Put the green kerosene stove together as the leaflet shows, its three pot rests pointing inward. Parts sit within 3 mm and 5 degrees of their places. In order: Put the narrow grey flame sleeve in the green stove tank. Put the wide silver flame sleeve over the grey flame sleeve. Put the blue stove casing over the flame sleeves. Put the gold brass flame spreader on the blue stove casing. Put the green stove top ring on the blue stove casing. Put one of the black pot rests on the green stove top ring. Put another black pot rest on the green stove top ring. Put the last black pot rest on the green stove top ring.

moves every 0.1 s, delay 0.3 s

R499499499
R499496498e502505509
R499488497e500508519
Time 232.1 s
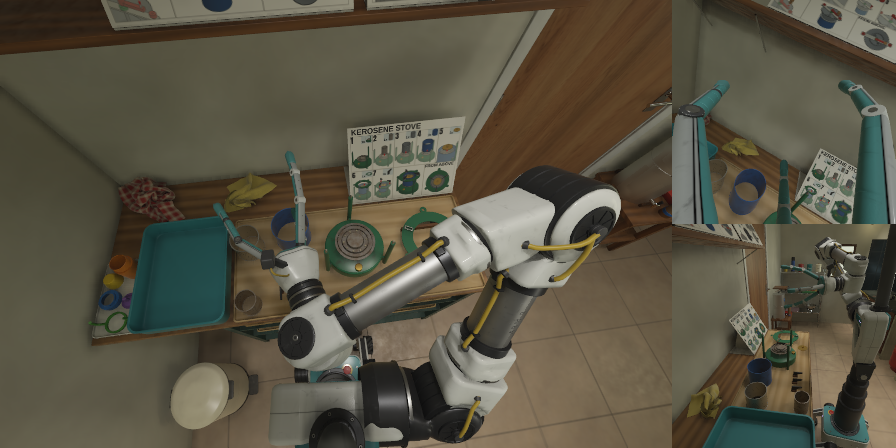C564 R464621328461507592592511538175t500404700i583548700m417548700e566582297

R498479497501500500500e498507525
R498473497e499504525
R498471498e499502521
R499475499500500500500e500502519
R499483501e499504518
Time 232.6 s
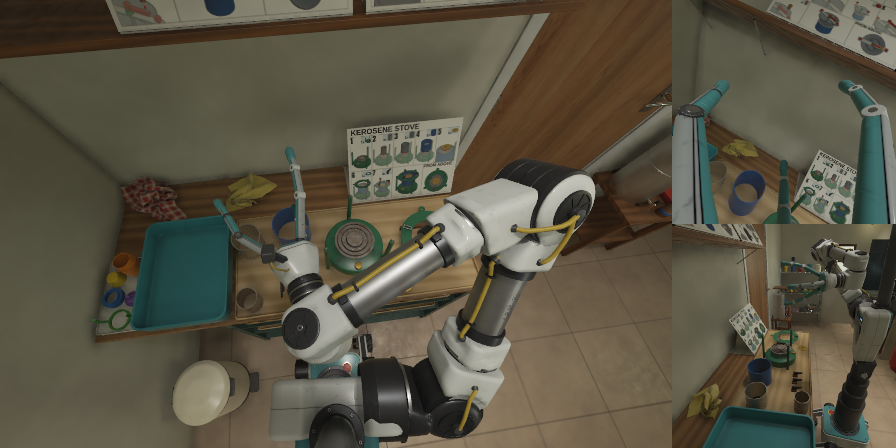C564 R464620331461507592592511538175t500404700i583548700m417548700e565589307

R499492501e499508514
hold
hold
hold
hold
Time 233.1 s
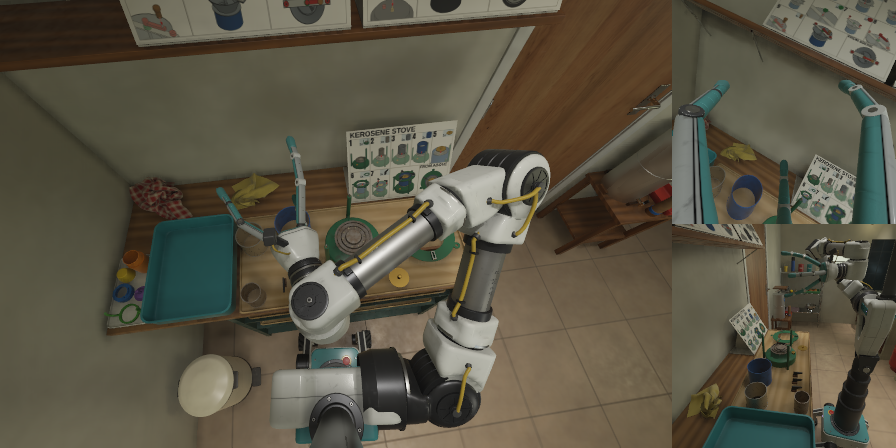C564 R464621337461507592592511538175t500404700i583548700m417548700e564598319

hold
B497501500
B486505500
B471510500
B458514500
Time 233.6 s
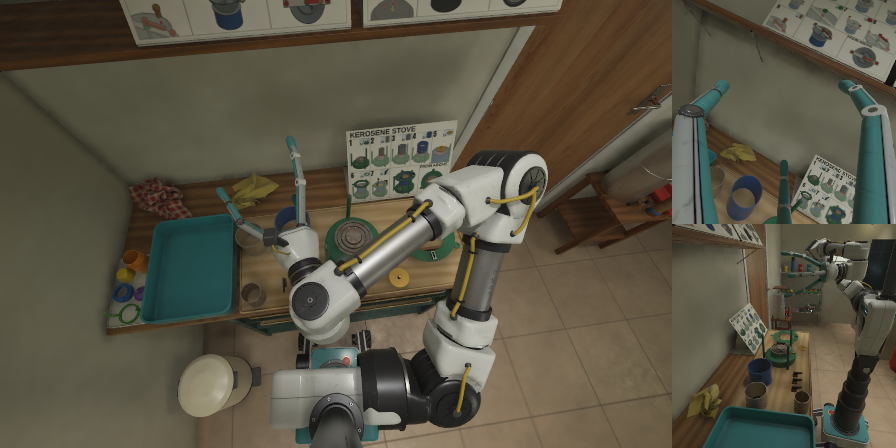C564 R464621337461507592592511538175t500404700i583548700m417548700e563598319

B451517500
B451517499
B457515499
B468510500
R503500502 B484504500
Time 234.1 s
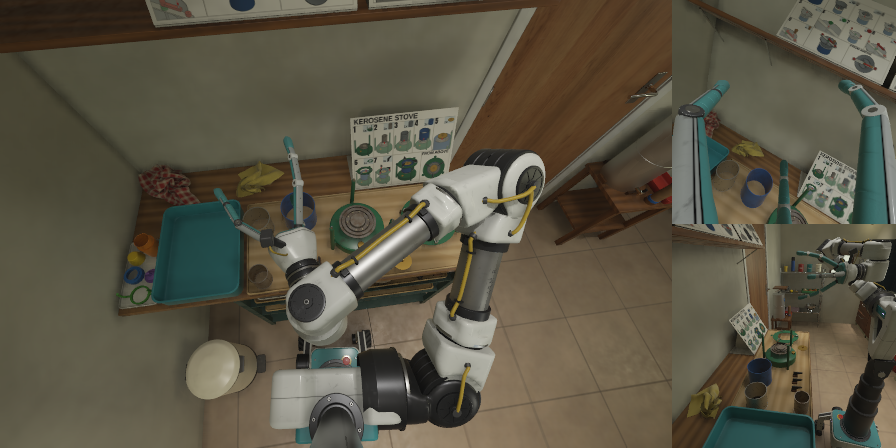C564 R462620337461507592592511538175t500404700i583548700m417548700e561598320

hold
hold
hold
hold
hold
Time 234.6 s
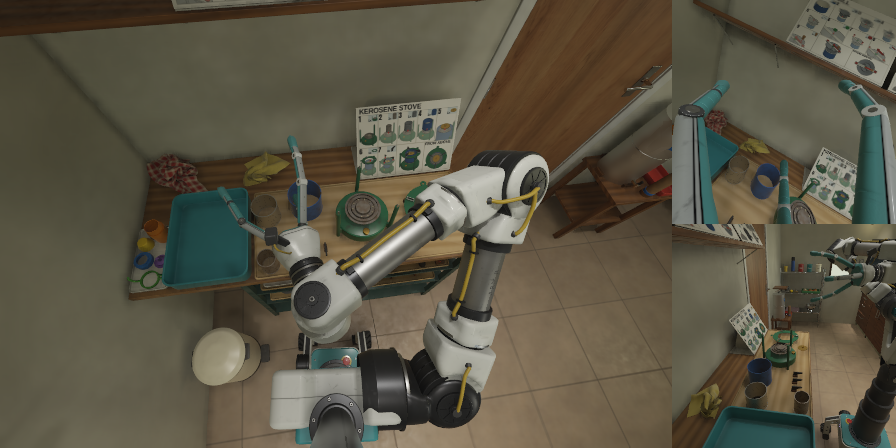C564 R465621337461507592592511538175t500404700i583548700m417548700e565598319

hold
hold
hold
hold
hold
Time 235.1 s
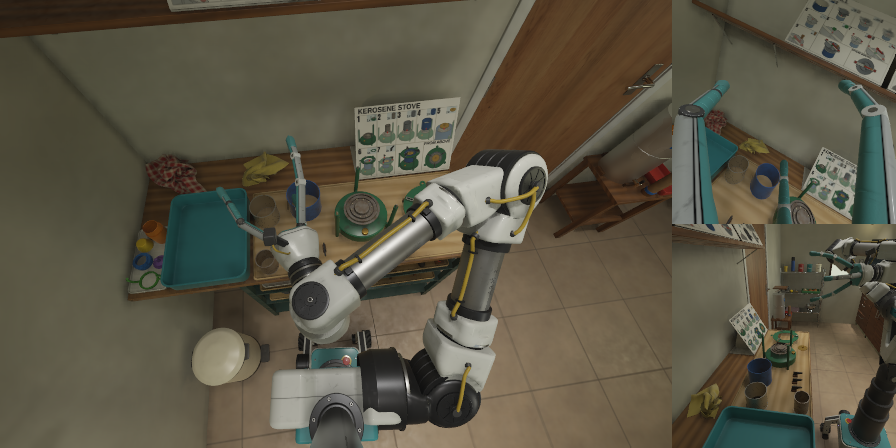C564 R463621337461507592592511538175t500404700i583548700m417548700e563598319

R492511497498499499500t500502500i499499500m501499500e497493495
R485524495495498499500t500507500i494497500m506497500e490488492
R481541494492497499500t500512500i490494500m510494500e483494498
R481552494489497498500t500511500i490495500m510495500
R484559496487496498500t500511500i491495500m509495500
R486561497486495498500t500504501i495497501m505497501
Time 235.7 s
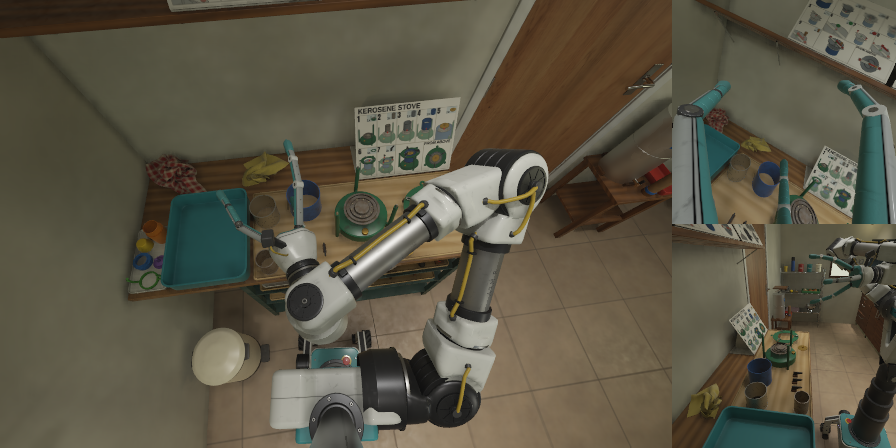C564 R461626336460510591591512539169t500409700i579545700m421545700e559595318

R488562496485494498500t500519502i477486503m523486503
R488562496485494498500t500503499i498499499m502499499
R488562497485494497500t500504498i499499498m501499498
R488562497484494497500t500504499i501500498m499500498e503539520
R488562497484493498500t500512500i491495499m508495499e507541518
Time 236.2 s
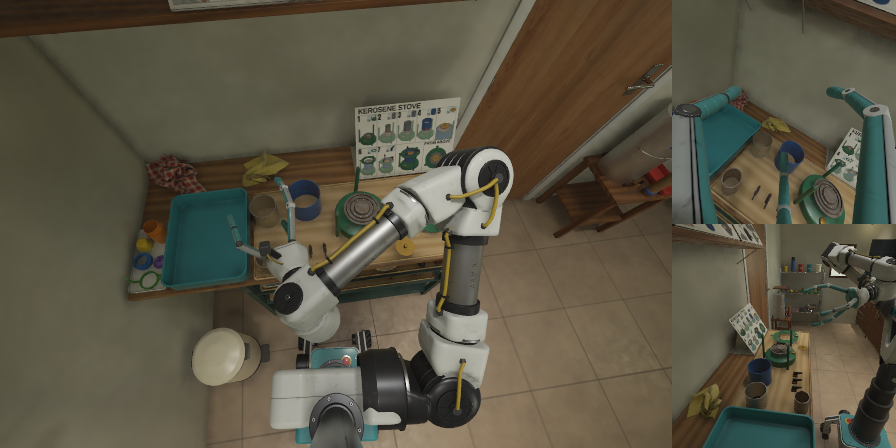C564 R454653334455528584589517542121t500431701i557533702m443533702e553607327

R489562497484493499500t500512500i490495500m510495500e510542516
R489562498484493499500t500511500i490494500m510495500
R488562498485493498500t500505500i493496500m508496500
R487563498485493498500t500519498i475485497m525485497
R486563497486494499500t500502500i498499500m502499500e510546511
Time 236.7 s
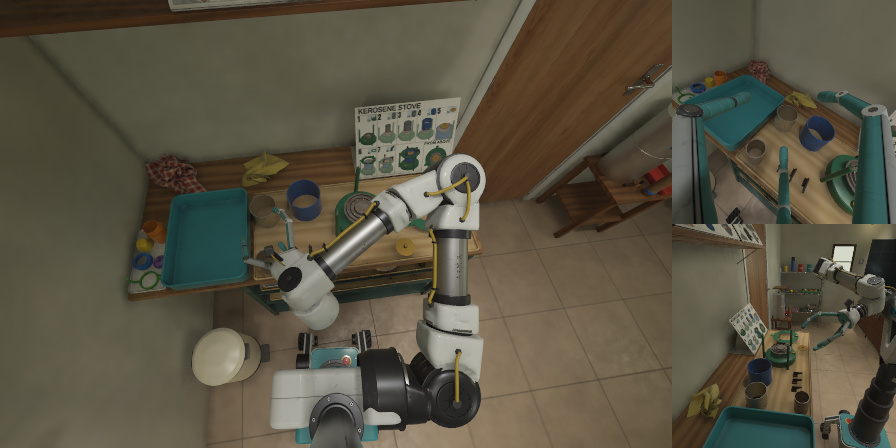C564 R449682333448548571585525545107t500441700i552530699m447530700e554625335

R486562497487494500500i504502500m496502500e508543507
R484558496488494500500i510506501m490506501e505541505
R483548496491495499500e499535504
R483536496493497499500e494527503
R487521496496498500500e494516501
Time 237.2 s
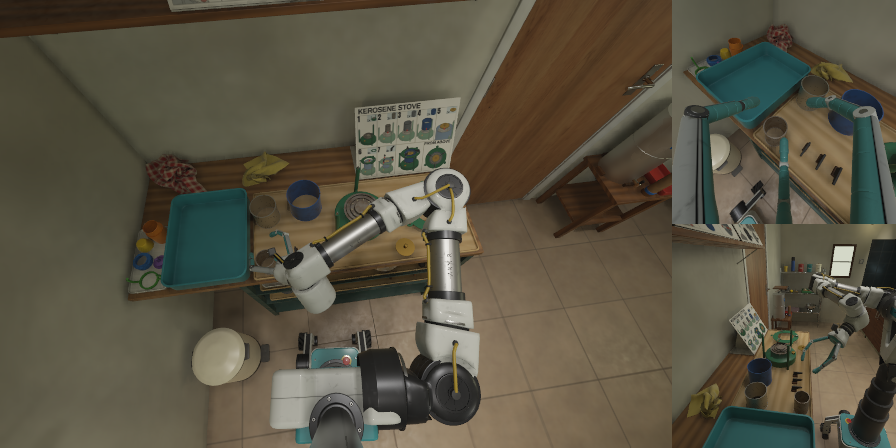C564 R443711331443562554582534547090t500448700i544525699m456525699e556645339

hold
hold
hold
hold
hold
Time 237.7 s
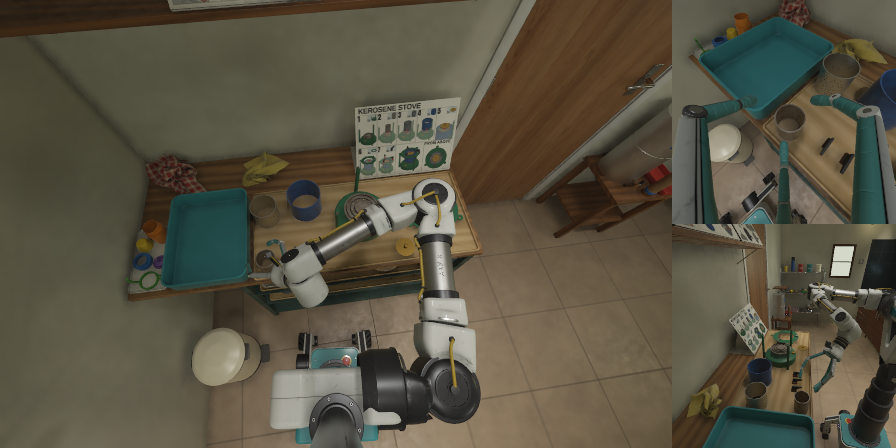C564 R438723329442567546580537547092t500447700i545526699m455526699e554652340

R499499498
R498498498
hold
hold
hold
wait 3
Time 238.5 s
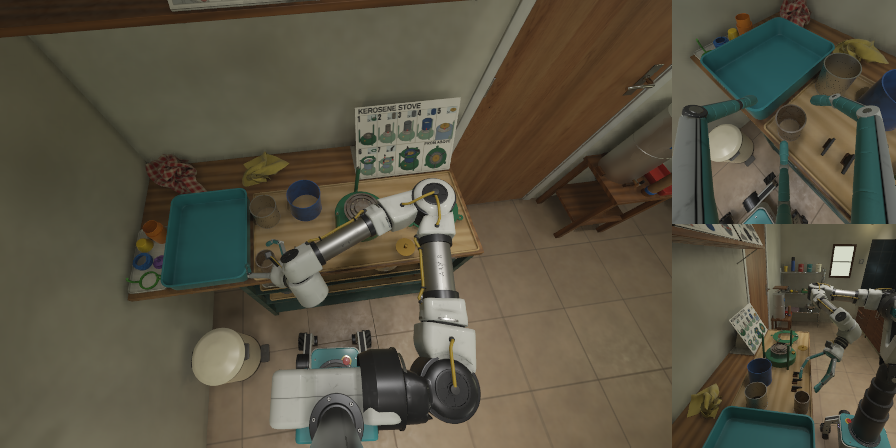C564 R438723329441567546580537547092t500447700i545526699m455526699e554651340

R497501503497500496500
R495503507494500492500
R492505511491501488500
R491506512489501486500
R491508511487501484500
R492508511487501484500
R492509510486501484500
R492511509487500484500
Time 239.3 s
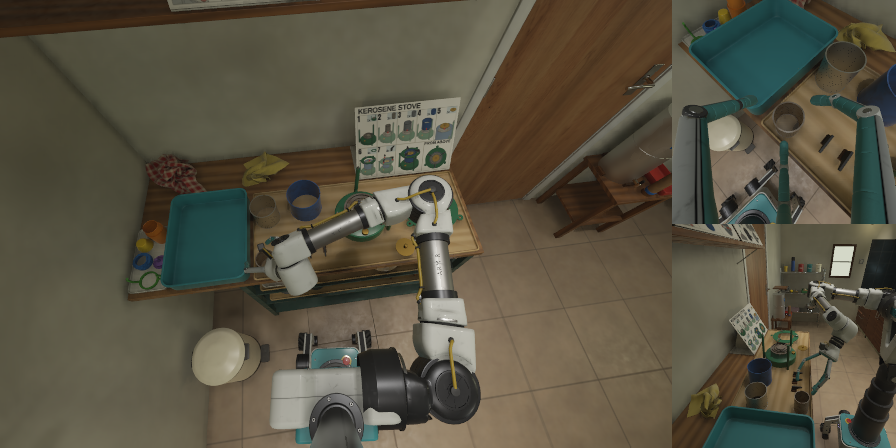C564 R437726332451577540584531543092t500447700i545526699m455526699e550648340

R493514508487500484500
R494518507488500486500
R496524504492501490500
R498530501t500503500i497499500m502498500
R499530499t500505500i496498500m504497500
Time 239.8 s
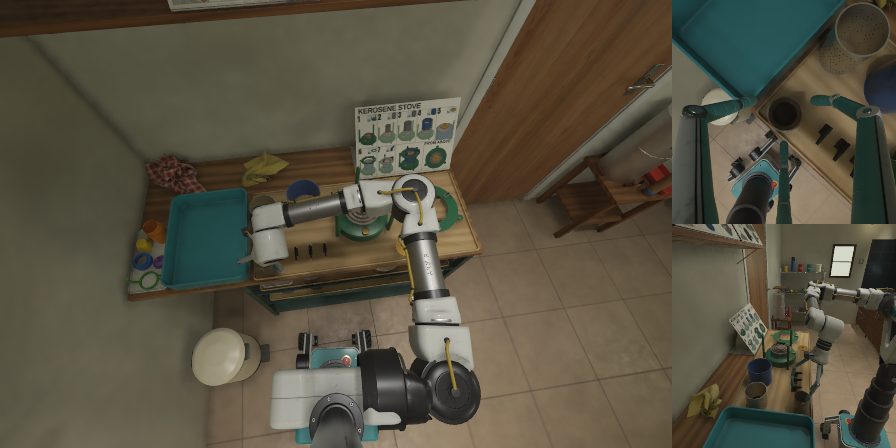C564 R435732336474594521591516537092t500447700i545526699m455526699e538648340

R499525499t500505500i496497500m504497500
R499515499t500504500i495497500m506497500
Rt500515498i481489497m519490497
R499501499t500501500i499500500m501500500
Ri505503501m495503501
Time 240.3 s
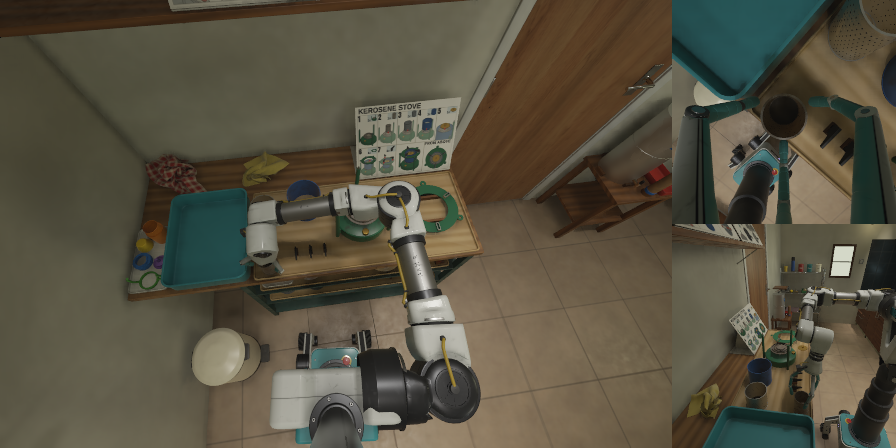C564 R435744336481597516593512536082t500452700i541524699m459523699e534655339

Rt500494501i507504501m492505501
Rt500498500i503502500m497502500
Rt500503500i497498500m503498500
Rt500505500
Rt500505500i496497500m504497500
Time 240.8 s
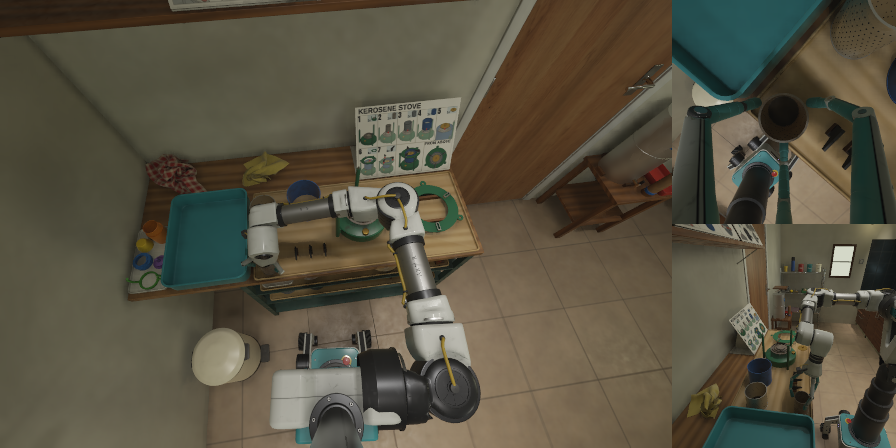C564 R435745336481597517593512536080t500454700i540523700m460523700e534655339

Rt500505500i496497500m504498500
Rt500505500i495498500m505498500
Rt500501500i495498500m505498500
Rt500503499i497498499m503498499
Rt500508498i490494498m509494498
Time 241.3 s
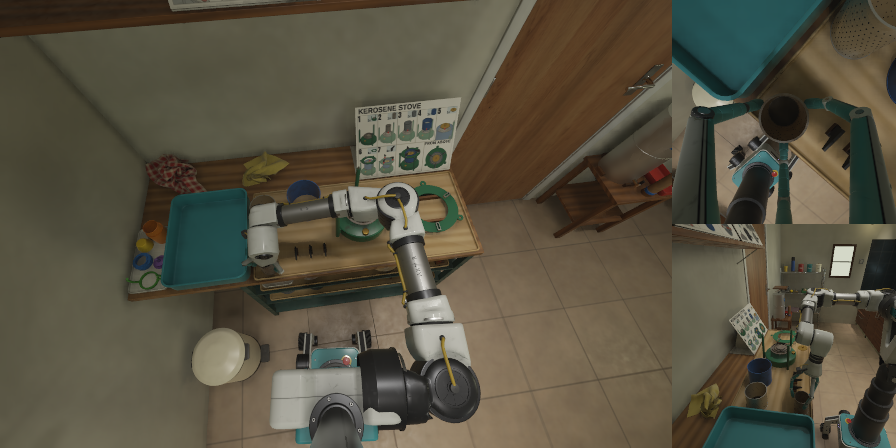C564 R435745336481597517593512536067t500460700i535520700m466520700e534655339

Rt500514497i484490496m516491496
Rt500515497i481489496m518489496
hold
Ri482488496
Rm518490496
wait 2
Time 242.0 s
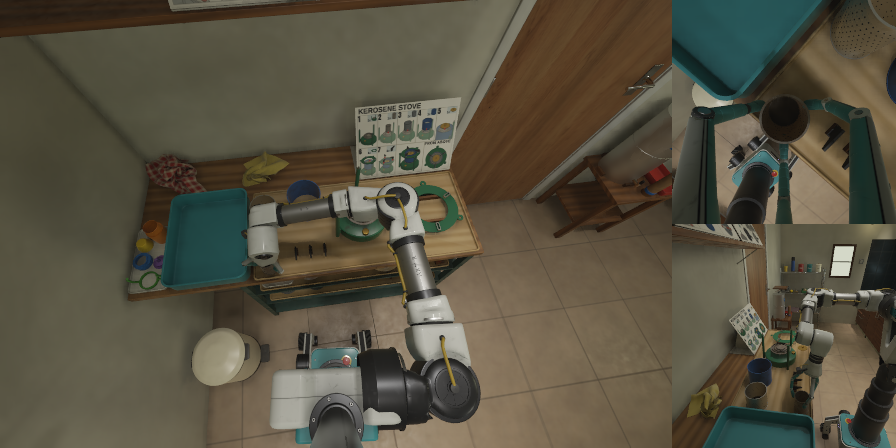C564 R435745336481597517593512536064t500462699i534520699m467519699e534655339

R500489499
R501477500500501500500
R505461503500503500500
R511451507499505500500e516472500
R520446511499507499500
R527446516499509499500
R533448519499510499500
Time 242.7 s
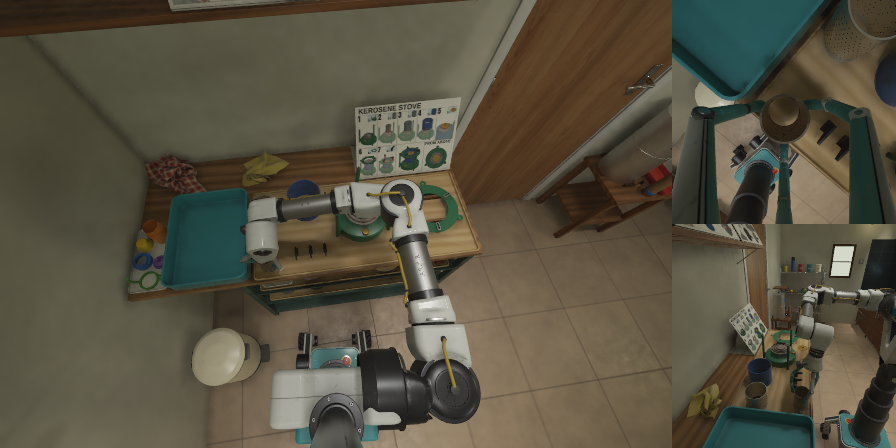C564 R436737337481597517593513534064t500462699i534520699m467520699e536652339

R537451522499510499500
R540455524500510499500
R542458526500510499500
R544461526500511499500
R545464527499511499500
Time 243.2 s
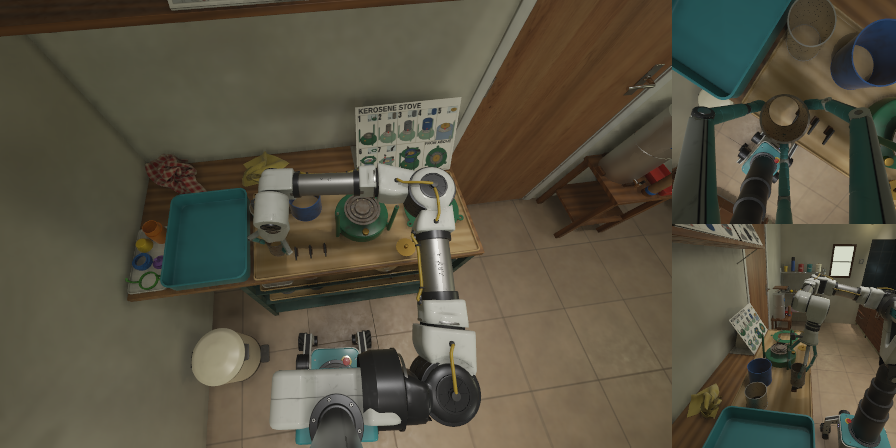C564 R452712346484597518597512519064t500462699i534520699m467520699e552636338

R547468528500512499500
R548470530500512499500
R550473530500512499500e539490487
R551476531500511499500e539492486
R552481531500511499500
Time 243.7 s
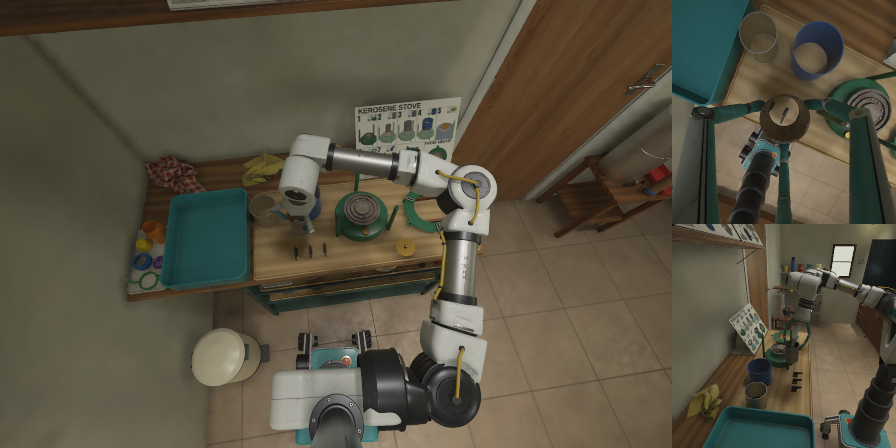C564 R470698357488597520599512504064t500462699i534520699m467520699e565631335

R553487532500511499500
R553494533501511499500
R553501533501511500500
R552511531501510500500
R549522529501510500500
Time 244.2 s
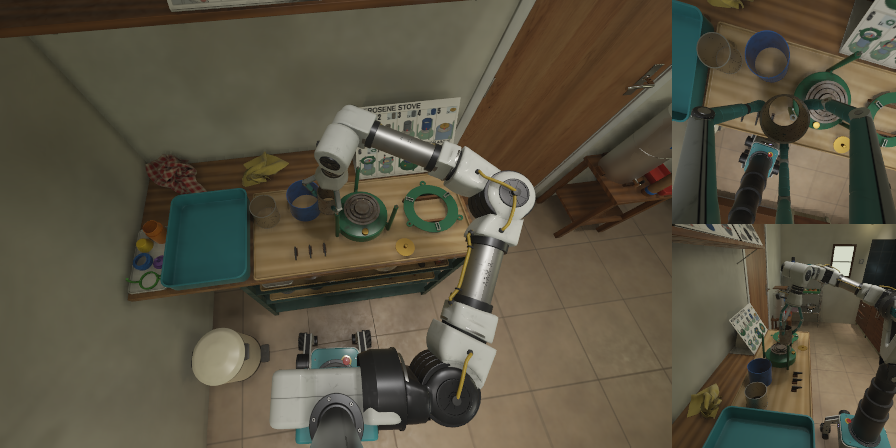C564 R493691372492597521599511487064t500462699i534520699m467520699e581629329

R542534525501509499500
R533541520501509499500e518519494
R522542513501507499500
R514536507501505500500
R506522503
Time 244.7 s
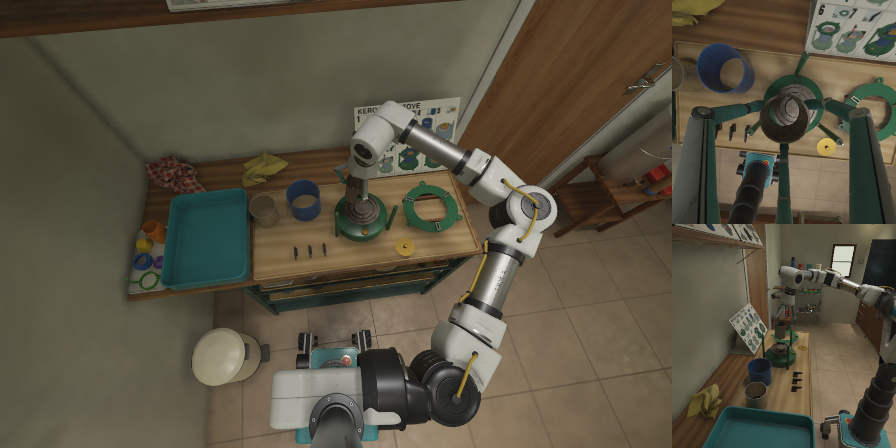C564 R516701386495597523595511471064t500462699i534520699m467520699e595637324

R502510500
hold
hold
hold
hold
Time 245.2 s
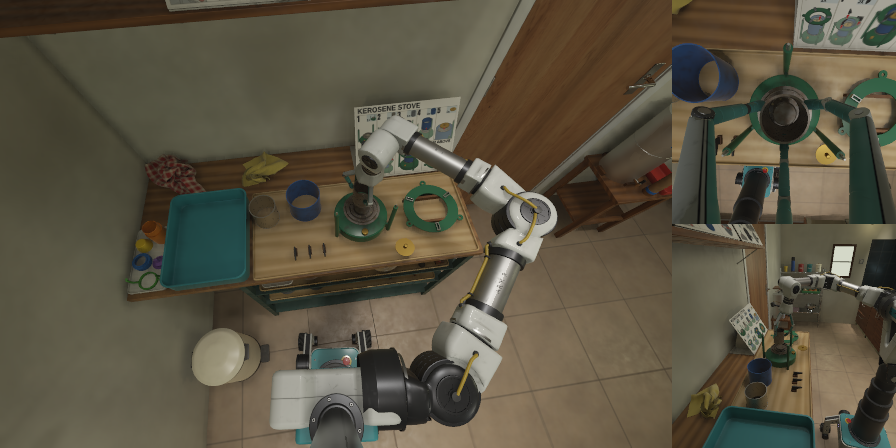C564 R519711389496597524594512467064t500462699i534520699m467520699e597640323

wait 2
R500501494
R502504490500501499500
R502508490
R501512493t500513498i482487495m519491496
R499517496
R499521498
R499521499
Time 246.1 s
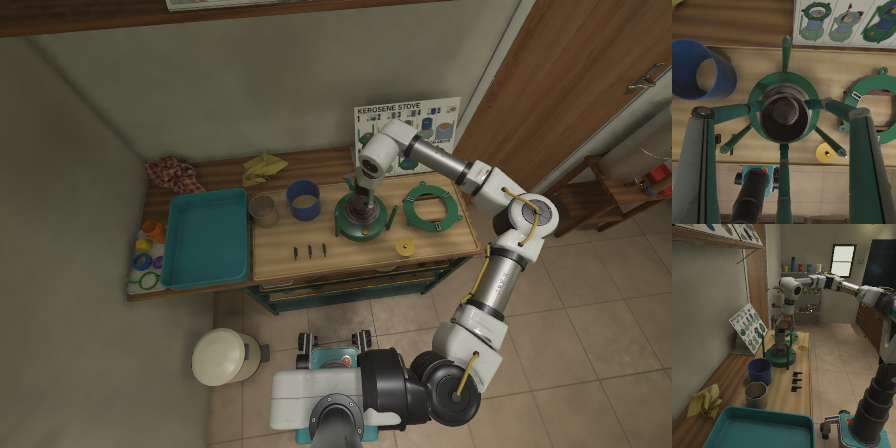C564 R520713387497597524594511467064t500462699i534520699m467520699e598641323

R499517499
R499511498i481489496m517490496
hold
hold
hold
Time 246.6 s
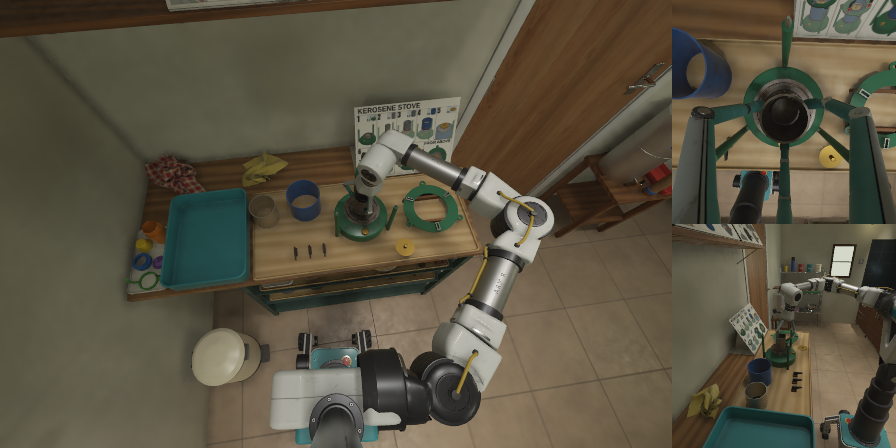C564 R520721386497597524594511467064t500462699i535519699m468520699e598645323

Rt500509499i486491497m513492497
Rt500503499i495497499m504497499
Rt500499500i501500500m499500500
Rt500499500i501501500m499501500
Rt500499500i501501500m499501500
Rt500498500i502501500m498501500
Rt500494500i505503500m495503500
Rt500492500i506504500m493504500
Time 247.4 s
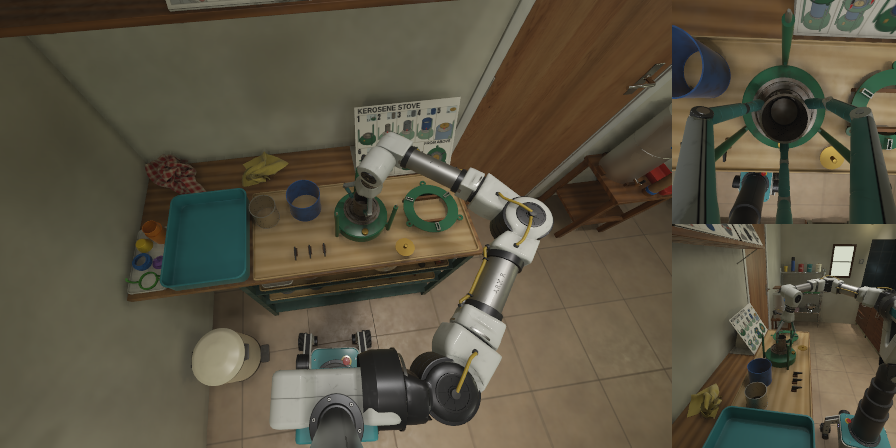C564 R520723386497597524594511467069t500460699i536521699m465521699e599645323

hold
hold
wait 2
R499490499
R499480499t500498500i501501500m498500500
R497467499
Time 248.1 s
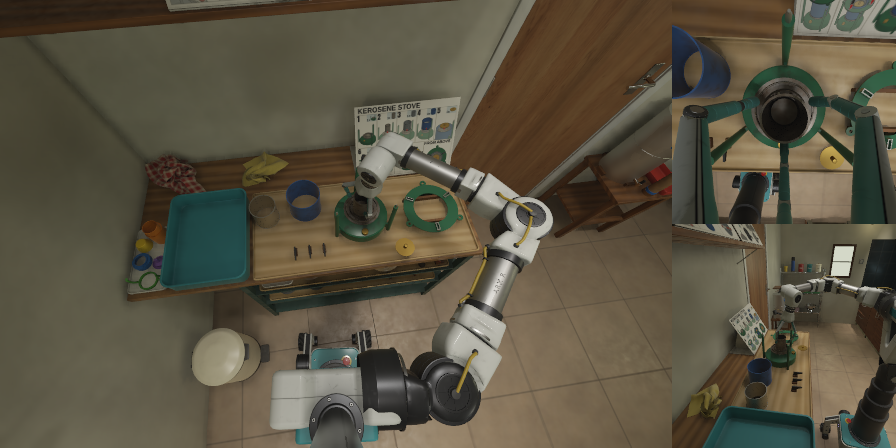C564 R520723386497597524594511467084t500452699i542525699m458525699e599645323

R492460498t500498500i502501500m498501500e494481500
R476460498t500496500i504502500m496502500
R459465498t500498500i502501500m498501500
R445475498500499500500t500494500i506503500m494503500
R439483497501498501500t500498500i502501500m498501500
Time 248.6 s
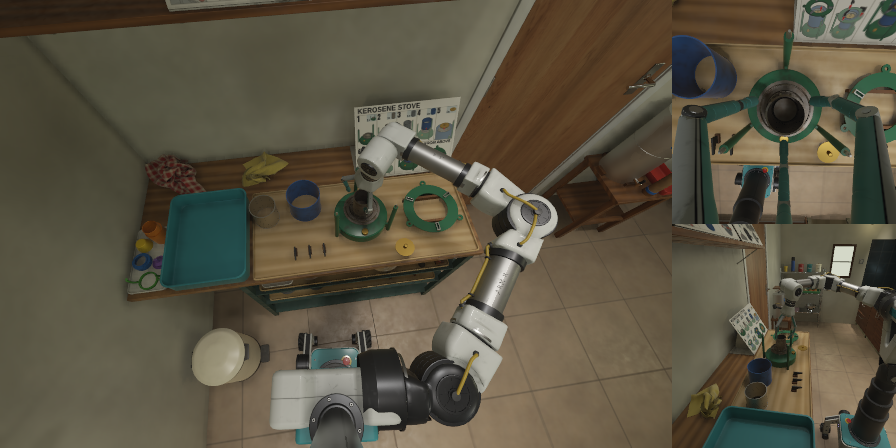C564 R518710386497597524594511467090t500449699i544526699m455526699e596639324

R438490496504495503500t500493500i506503500m494504500
R439494495507492505500t500498500i502501500m499501500
R439498495510489507500t500493500i506503500m494504500
R440501494511487508500t500498500i502501500m498501500e481505508
R440504495513485509500t500494500i506503500m494503500e484507507
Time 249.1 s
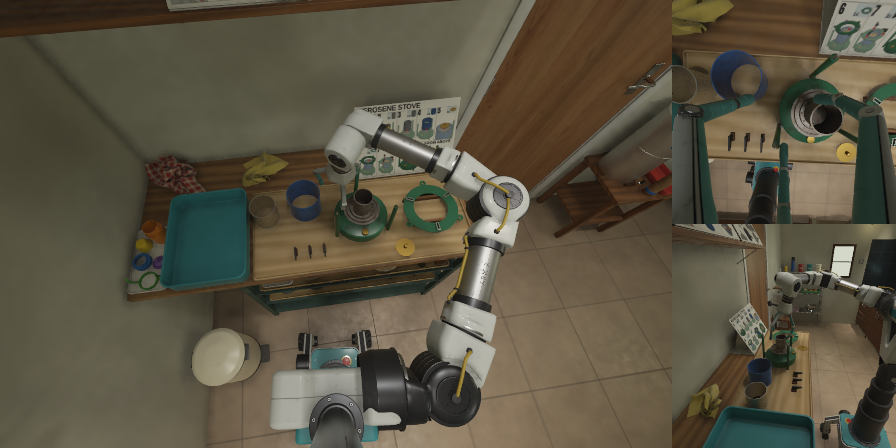C564 R493703385493596527595515472104t500441699i551529699m449529699e580635331

R440505494514485509500t500493500i507504500m494504500e483507507
R441508494515485509500
R441511494515486508500i503502500m497502500
R441514495516486508500
R442516495516487507500
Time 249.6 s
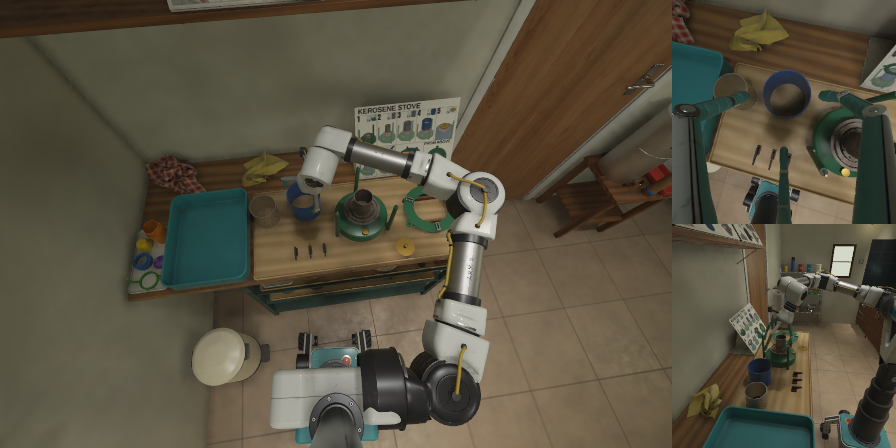C564 R466705385475587541596529496123t500432699i559534699m442534699e570638335

R443519495516488507500
R447521495515490506500
R455521495512492504500
R464517496509494503500e478514504
R478510498e486507502
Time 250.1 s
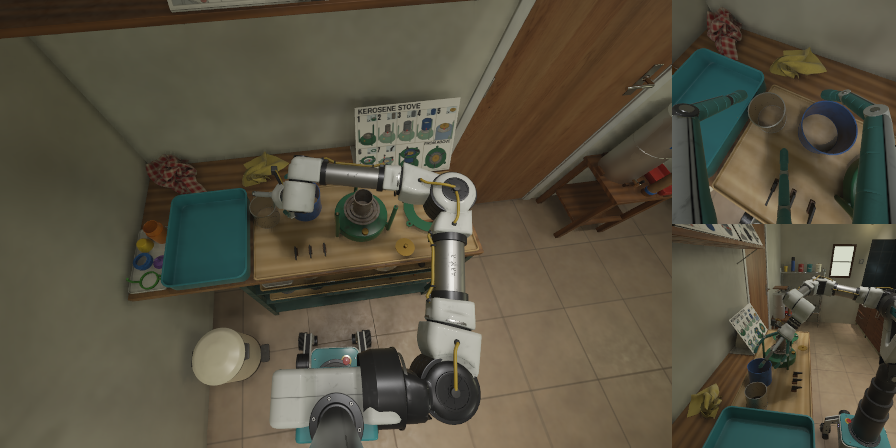C564 R440712384458573554591537522125t500431699i560534700m441534699e558645339

R490504499
hold
hold
hold
hold
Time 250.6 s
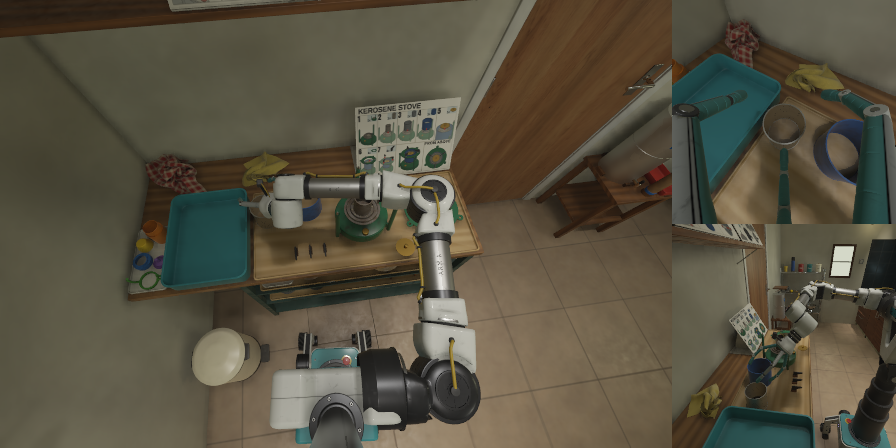C564 R431716383453568557588537529125t500431699i560534700m441534699e552648340

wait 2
R496502502497500497500
R494506506493500494500
R491509509489500490500
R491511509486500488500
R491511508485500487500
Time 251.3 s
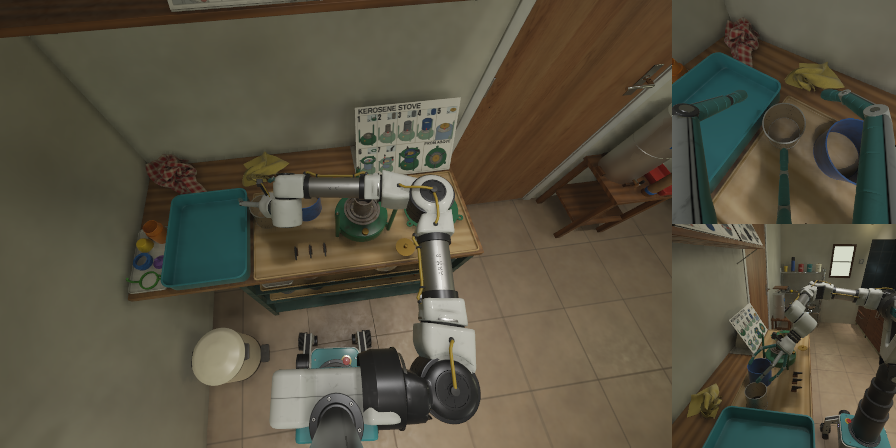C564 R430717384455571555589535528125t500431699i560534700m441534699e550648340

R491512507484500487500
R492513507484500487500
R492515506484500487500
R493519505485500488500
R494524504487500489500
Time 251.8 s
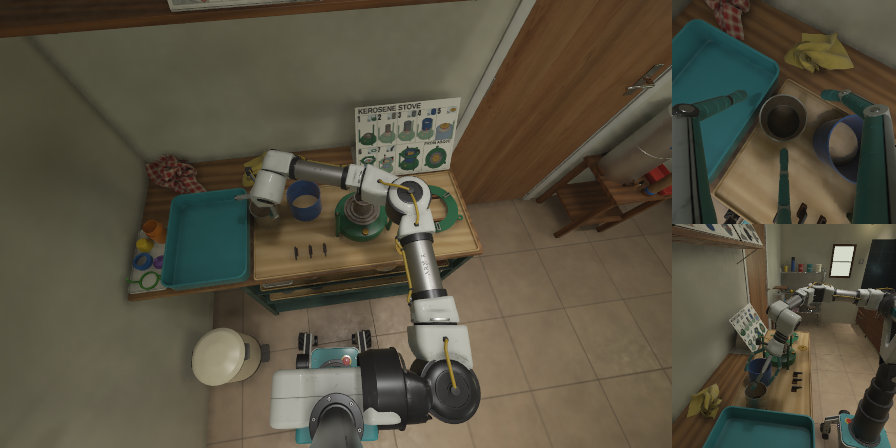C564 R428724387470588536595523521125t500431699i560534700m441534699e535650339

R497530501492500493500
R498533500t500504500i498499500m503498500
R500531499t500506500i496498500m505497500
R500525499i496498500
R500515499500500500500t500503500
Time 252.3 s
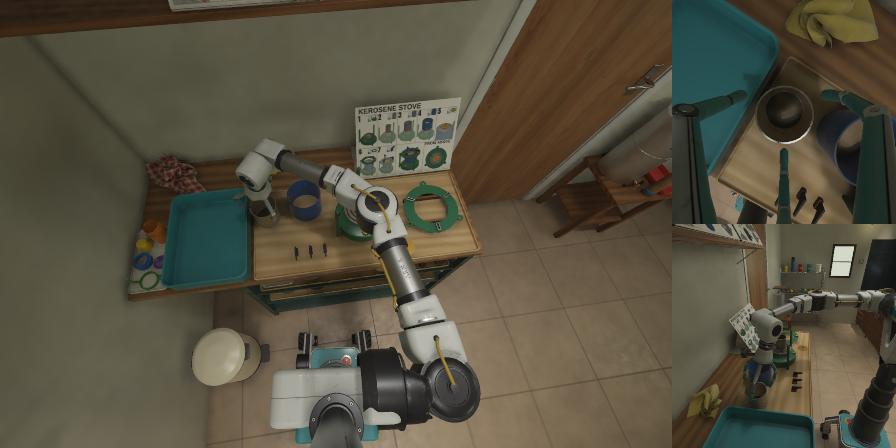C564 R428736388483597520598513518123t500432699i559534700m441534699e521657336

Rt500501500i498499500
R499501499
hold
hold
Rt500504500i498498500m503498500
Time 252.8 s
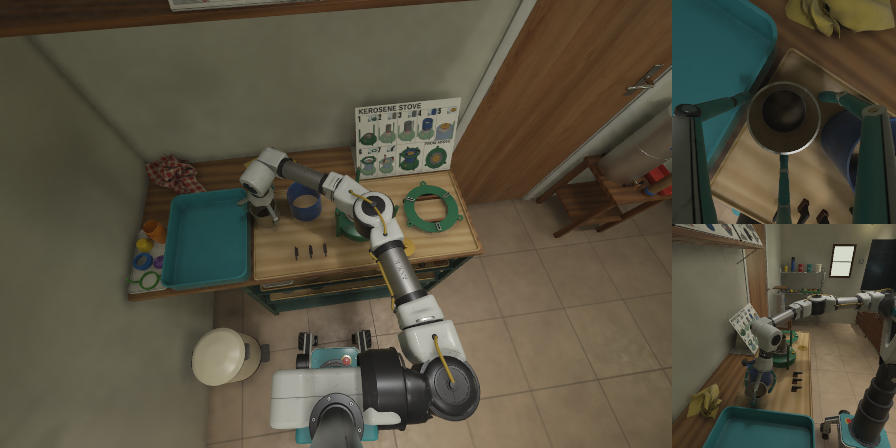C564 R428743388483597520598513518113t500438699i555532699m445532699e520661336

Rt500506500i496497500m505497500
Rt500506500i496497500
Rt500506500i495498500m505497500
Rt500506500i495498500m505497500
Rt500501500i495498500m501500500
Rt500503500i497498500m503498500
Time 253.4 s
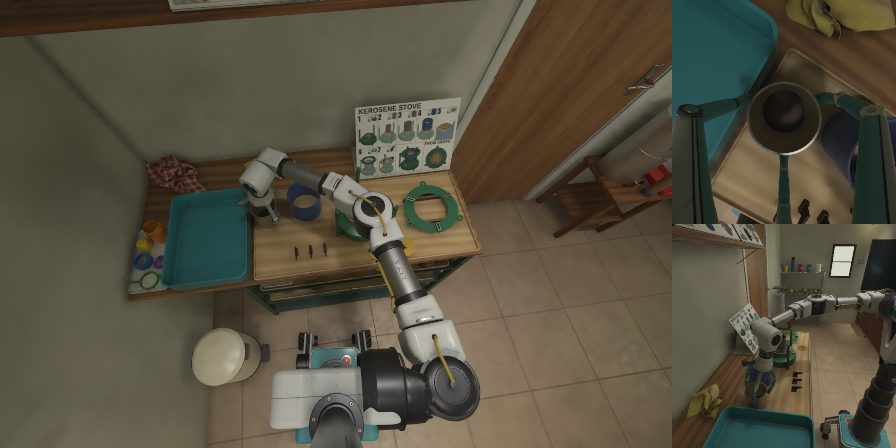C564 R427743388483597520597513518101t500444699i550529699m450529699e520661336

Rt500508500i490494500m511493500
Rt500515499i484490499m518489499
Rt500516499i481489498m520488498
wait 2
R500489499
R500477499500501500500
R502461499500503500500
R505449498500504500500
R510442498500506500500
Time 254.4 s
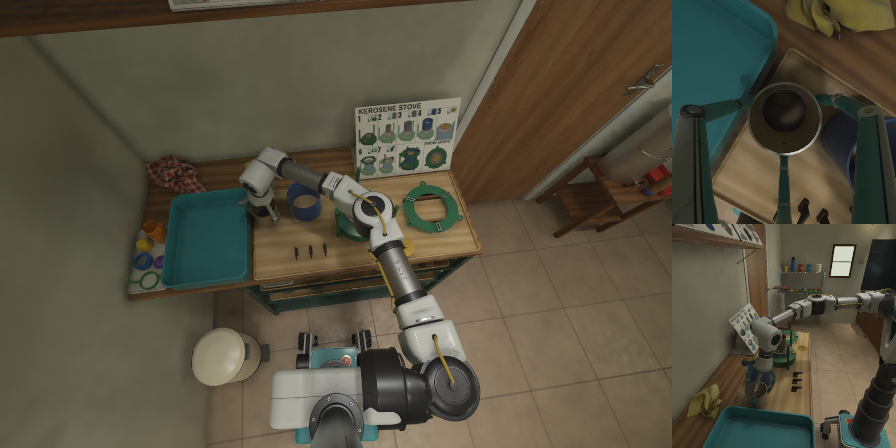C564 R428740388483597520598513518097t500447699i548528699m452528699e521660336

R517439498500507500500
R526441498500508499500
R534445498500508499500
R542452498499508499500
R549460498499509500500
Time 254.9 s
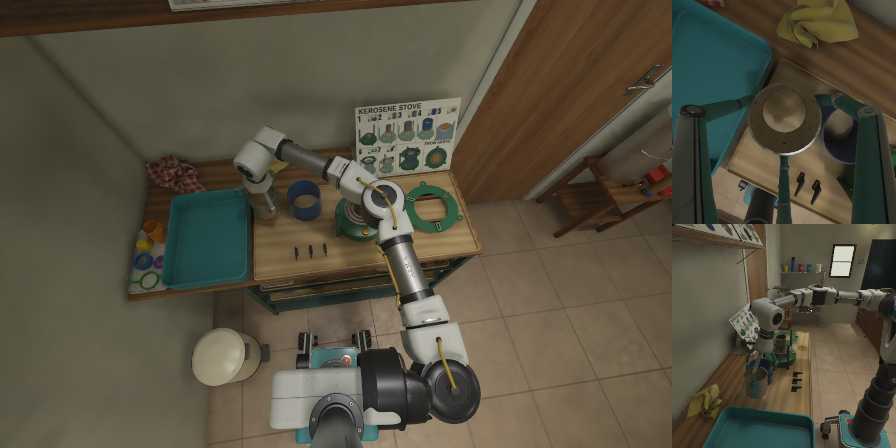C564 R433717388485597522599513509097t500447699i548528699m452528699e527646337

R554468498499509500500
R558474497499509500500
R560479497499509499500
R561484497499509499500
R561488497500509499500
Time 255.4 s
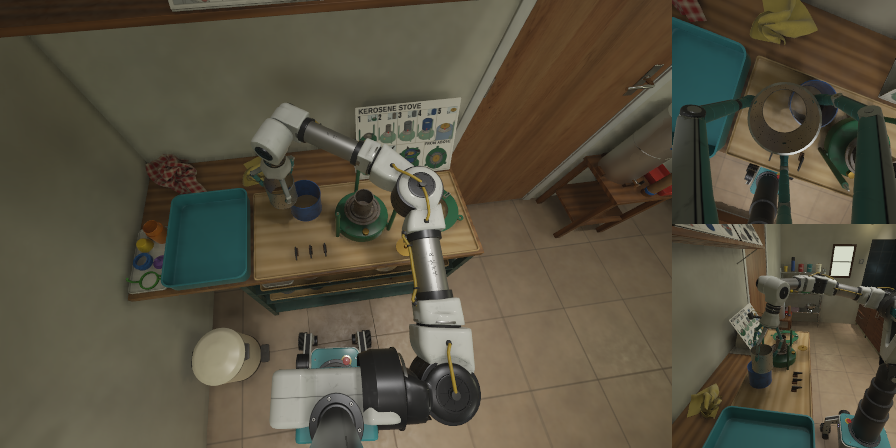C564 R455700388488597523599513496097t500447699i548528699m452528699e546636338

R562491497500509499500
R563493497500509499500
R563495498499509500500e552498485
R562496498499509500500
R562497498500508500500
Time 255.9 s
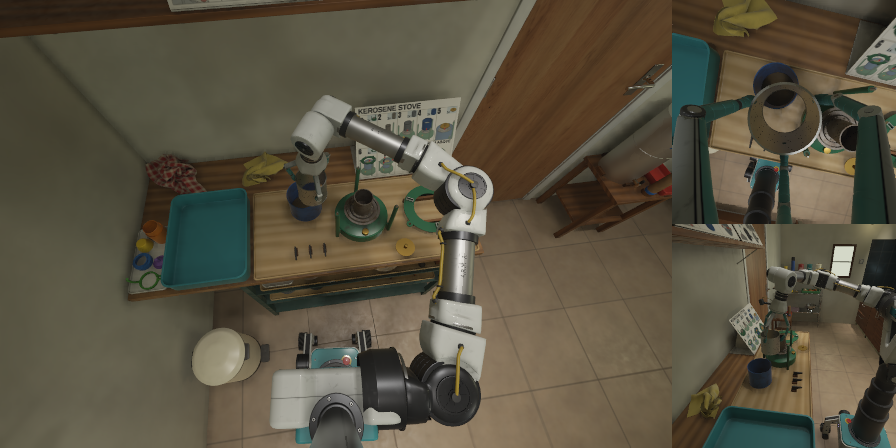C564 R479696387491597524598513484097t500447699i548528699m452528699e565634335

R561497497500507499500
R559498497500507499500
R551498498500506499500
R540499498500504500500
R523498498
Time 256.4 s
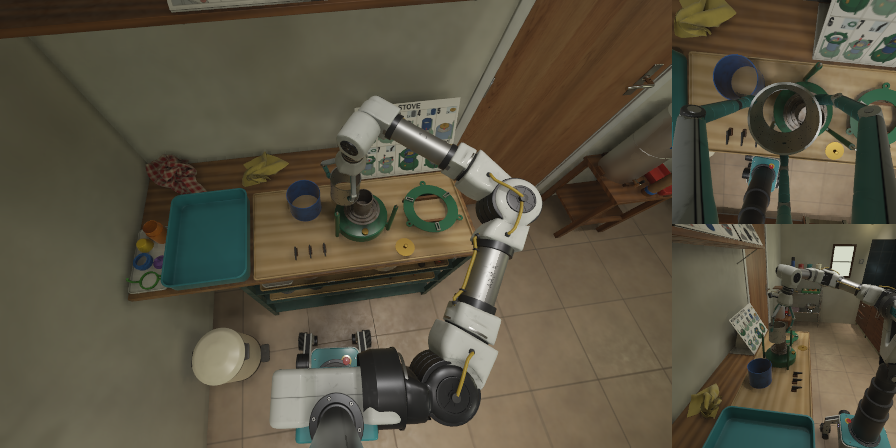C564 R509695387494597525595513471097t500447699i548528699m452528699e591634326

R509499498500501499500
hold
R498498499
hold
hold
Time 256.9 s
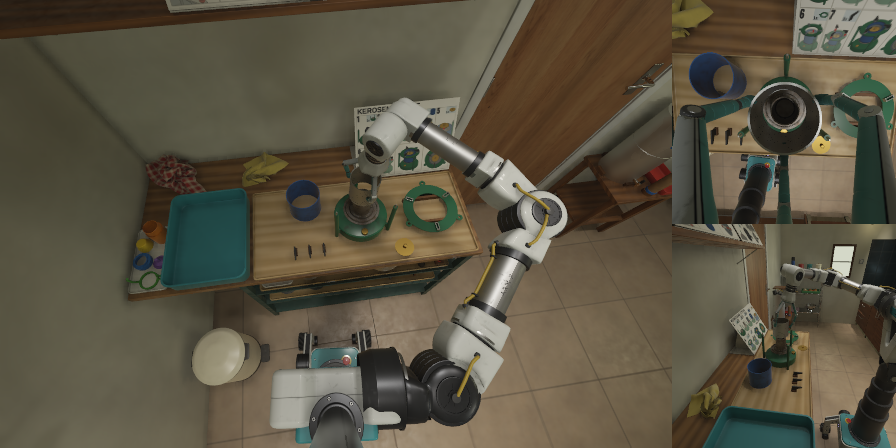C564 R520695387495597525594513467097t500447699i548528699m452528699e598636322

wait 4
R499507499
R500516499499500500500
R500528498m519487498
R500535499
R499541498e506518500
